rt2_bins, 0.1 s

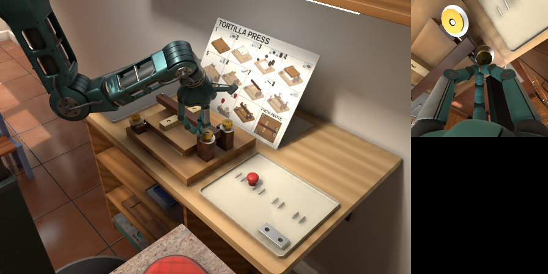R 389 -203 133, -1 0 -100, -96 -26 1, 4, tips 0 -10 153, 9 5 153, -8 5 153. Base. Camera -171 -780 723, 57 55 -61, 69 -72 -1

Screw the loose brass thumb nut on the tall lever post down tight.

0 128 127 130 129 128 136 201 128 124 128 133 131 128 125 130 128 128 128 128
